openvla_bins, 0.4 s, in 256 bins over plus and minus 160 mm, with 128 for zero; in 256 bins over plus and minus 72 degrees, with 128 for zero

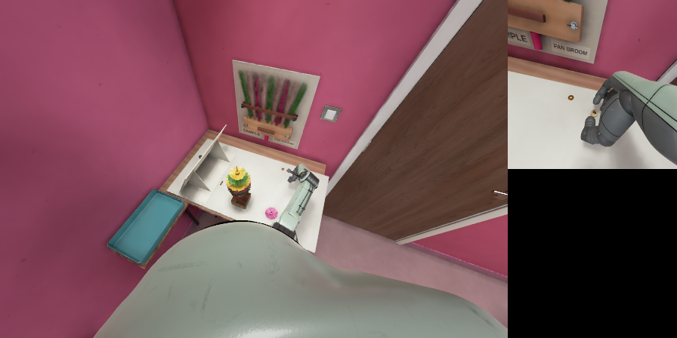R 238 42 1064, -34 36 87, 53 -69 49, 18, tips 22 30 129, 23 83 131, 8 52 90, -14 48 80. Base. Head -14 55. Camera 972, 0 -57 -82

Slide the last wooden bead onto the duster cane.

141 138 160 127 128 129 42 128 128 128 128 128 128 128 128 128 128 128 128 128 128 128 128 128
